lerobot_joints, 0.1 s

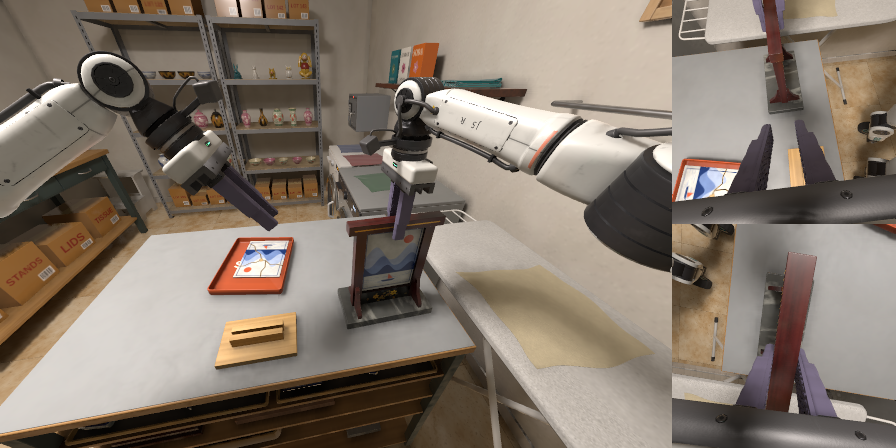R joints 105 3 -92 43 -79 100 -70, 590 -63 258, 1 0 -100, 94 34 1, 26. L joints 89 55 -59 96 109 -88 156, 499 187 325, 20 -54 -82, -94 -34 0, 30. Torso joints 397. Base. Head 8 33. Camera 158 12 546, 83 11 -55, 14 -99 0
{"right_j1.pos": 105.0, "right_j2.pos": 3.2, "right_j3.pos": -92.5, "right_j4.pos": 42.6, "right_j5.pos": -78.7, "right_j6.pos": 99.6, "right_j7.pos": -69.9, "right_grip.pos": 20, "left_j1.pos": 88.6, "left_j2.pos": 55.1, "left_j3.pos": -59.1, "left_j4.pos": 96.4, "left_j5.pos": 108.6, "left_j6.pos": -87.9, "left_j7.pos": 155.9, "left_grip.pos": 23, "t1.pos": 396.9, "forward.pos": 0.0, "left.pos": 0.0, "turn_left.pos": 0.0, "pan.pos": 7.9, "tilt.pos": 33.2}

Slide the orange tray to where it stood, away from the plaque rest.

{"right_j1.pos": 104.8, "right_j2.pos": 3.6, "right_j3.pos": -92.5, "right_j4.pos": 43.4, "right_j5.pos": -78.8, "right_j6.pos": 99.1, "right_j7.pos": -69.6, "right_grip.pos": 0, "left_j1.pos": 88.6, "left_j2.pos": 55.0, "left_j3.pos": -59.1, "left_j4.pos": 96.4, "left_j5.pos": 108.6, "left_j6.pos": -87.9, "left_j7.pos": 155.9, "left_grip.pos": 23, "t1.pos": 396.7, "forward.pos": 0.2, "left.pos": -0.1, "turn_left.pos": 0.0, "pan.pos": 7.8, "tilt.pos": 33.2}
